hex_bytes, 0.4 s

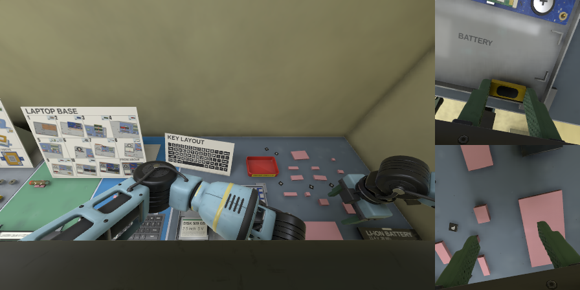R 395 494 148, 0 100 0, 0 0 -100, 75. L 136 558 51, -2 100 1, 100 2 0, 43. Base. Head 0 50. Camera 586, 0 77 64, 100 0 0

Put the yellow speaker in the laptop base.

8008008008008008005147E37F181180B7E480EA79800800800800800
